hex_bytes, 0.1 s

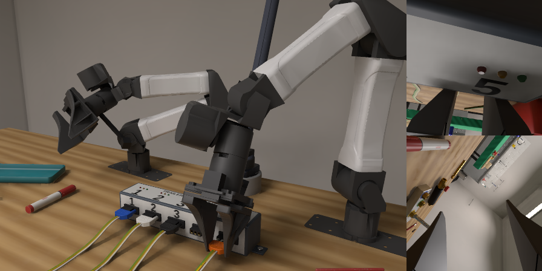R -319 239 850, -48 27 -83, 57 -62 -53, 75. L 27 335 554, -25 87 -42, 88 1 -48, 31. Camera 1163, 0 25 97, 100 0 0

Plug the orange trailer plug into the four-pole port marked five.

80080080080080080000083D8017E88028397FBB82
